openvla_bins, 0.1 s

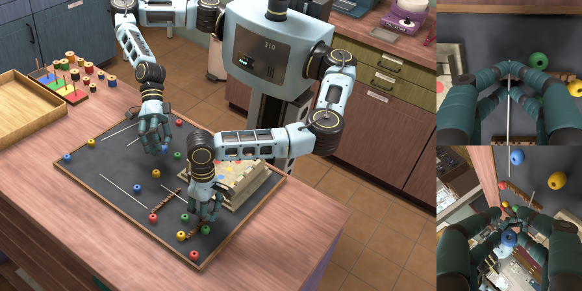R -171 8 1208, 11 97 -22, 37 17 91, 16, tips 18 -16 131, 19 16 131, -19 16 131, -19 -17 131. L -30 181 1165, 5 80 60, -60 50 -62, 0, tips 19 5 130, 19 -4 130, -19 -8 131, -19 8 131. Base. Camera 949, 8 -74 -67

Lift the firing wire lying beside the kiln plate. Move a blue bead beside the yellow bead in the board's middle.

128 128 128 128 128 128 38 128 128 128 128 128 128 128 128 128 128 128 128 128 128 128 128 128 128 0 128 129 128 128 127 129 128 127 129 128 129 128 128 128 128
